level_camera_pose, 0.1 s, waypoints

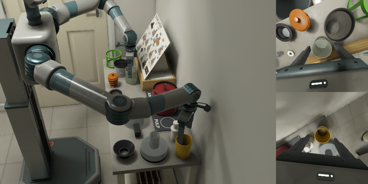R 234 1089 1016, 0 100 0, -49 0 -87, 108. L -45 1160 1646, 0 100 0, 7 0 100, 104. Base. Camera 1242, 0 63 78, 100 0 0
R559772504500600500451500413108 L489790662500600500507500600104 B500500500

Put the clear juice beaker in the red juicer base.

R558772504500600500451500413108 L489790662500600500507500600064
